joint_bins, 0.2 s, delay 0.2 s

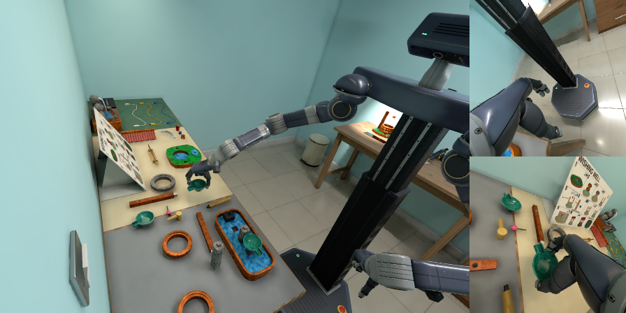R joints 60 55 -89 67 24 -55 61, 575 -426 98, 0 0 -100, 79 -61 0, 61, tips 15 8 124, 24 83 125, 7 83 126, -10 42 58, -22 41 52. L joints 66 57 -101 97 91 -100 -111, 293 213 151, -2 0 -100, 85 52 -1, 80, tips 15 1 124, 24 -94 126, 7 -94 126, -10 -40 66, -21 -39 59. Torso joints 691. Base. Camera 904 294 789, -48 -69 -55, -86 49 14

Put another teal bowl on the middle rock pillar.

125 131 124 134 141 137 107 123 128 128 128 128 128 128 128 128 128 128 128 128 128 128 128 128 128 127 128 127 128 128 213 128 128 128 128 128 128 128 128 128 128 128 128 128 128 128 129 128 128 128
